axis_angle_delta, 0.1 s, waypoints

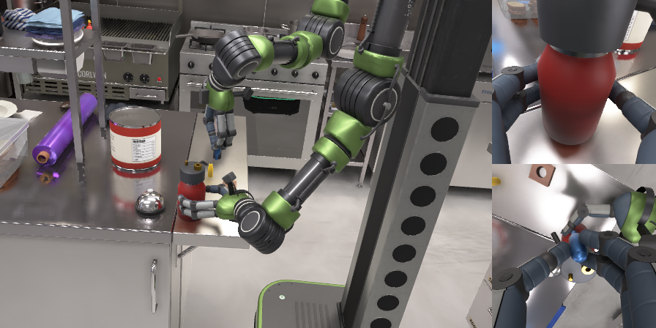R 407 156 185, -2 3 -100, -58 82 4, 6, tips 0 -11 144, 12 13 146, -12 11 145. L 452 199 57, 88 -44 -17, -45 -89 0, 57, tips 0 38 145, 12 -36 146, -12 -36 146. Base. Camera 330 1110 652, 0 -88 -48, -99 -5 9

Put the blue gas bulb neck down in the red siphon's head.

right position: 3.8 4.2 1.2; rotation: 0.25 0.16 0.96 4.4; gripper: 0.0; thumb: 0.0 0.5 -0.2; index: 0.0 -0.6 -0.2; middle: 0.0 -0.3 -0.1
left position: 0.0 0.0 0.0; rotation: 0.10 -0.19 0.98 0.8; gripper: 4.3; thumb: 0.0 -2.6 -0.6; index: 0.0 2.1 -0.4; middle: 0.0 2.2 -0.4
base: 0.0 0.0 0.0
